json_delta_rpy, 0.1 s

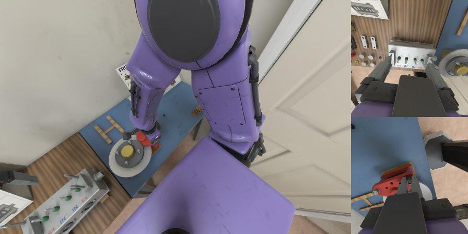R 336 -138 119, 0 0 -100, -99 12 0, 14. L 447 287 245, 0 0 -100, 0 -100 0, 94. Base. Head -46 56. Camera 99 -50 660, 39 -40 -83, -72 -70 0

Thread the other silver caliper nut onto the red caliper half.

{"right": {"grip": 0.31}}
